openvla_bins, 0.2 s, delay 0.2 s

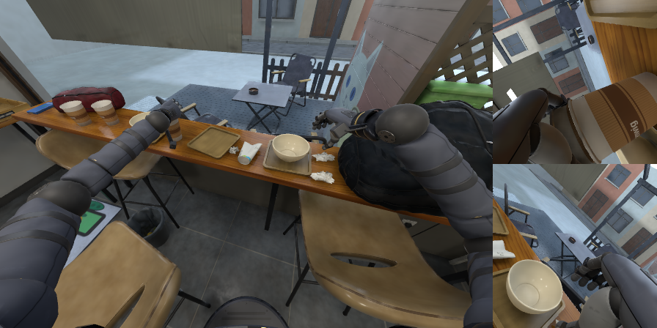R 238 -89 522, -8 40 91, -19 -91 38, 60, tips 15 10 125, 21 84 125, 4 84 125, -12 85 122, -27 86 109. L -366 -225 742, -72 -22 66, -66 53 -54, 96, tips 15 13 123, 21 -105 125, 4 -106 125, -13 -107 122, -28 -104 102. Base. Head 0 45. Camera 1493, 0 -71 -71

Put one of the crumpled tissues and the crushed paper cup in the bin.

128 128 128 128 128 128 159 128 128 128 128 128 128 128 128 128 128 128 128 128 128 128 139 133 120 128 128 128 255 128 128 128 128 128 128 128 128 128 128 128 128 128 128 128 128 128 128 128 128
